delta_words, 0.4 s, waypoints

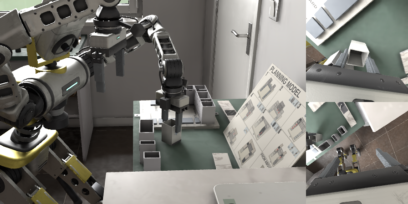R -106 318 886, 0 100 0, -30 0 -95, 110. L 63 589 1157, 0 100 0, 71 0 -71, 48. Base. Camera 648, 0 40 92, 100 0 0

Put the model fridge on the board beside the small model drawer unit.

R right 0 L up 14 away 1 tipaway 0 close 6 B500500500
